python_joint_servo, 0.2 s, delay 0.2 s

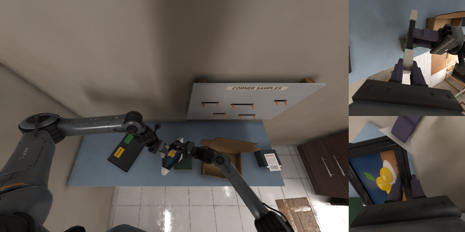R joints 18 24 -52 81 -38 7 148, 403 60 219, 13 91 -39, 74 18 65, 26. L joints 58 49 -88 116 -59 -14 -42, 345 113 286, -5 -38 -92, -14 -91 39, 22. Torso joints 745. Base. Head 15 63. Camera 221 17 1008, 44 12 -89, 26 -96 0
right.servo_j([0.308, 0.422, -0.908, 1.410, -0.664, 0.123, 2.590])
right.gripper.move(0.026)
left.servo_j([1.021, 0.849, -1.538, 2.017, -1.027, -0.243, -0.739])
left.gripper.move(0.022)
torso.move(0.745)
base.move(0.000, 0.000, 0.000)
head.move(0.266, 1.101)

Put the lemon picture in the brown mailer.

right.servo_j([0.309, 0.422, -0.906, 1.411, -0.666, 0.124, 2.594])
right.gripper.move(0.000)
left.servo_j([1.008, 0.837, -1.545, 2.001, -1.013, -0.254, -0.751])
left.gripper.move(0.013)
head.move(0.268, 1.101)
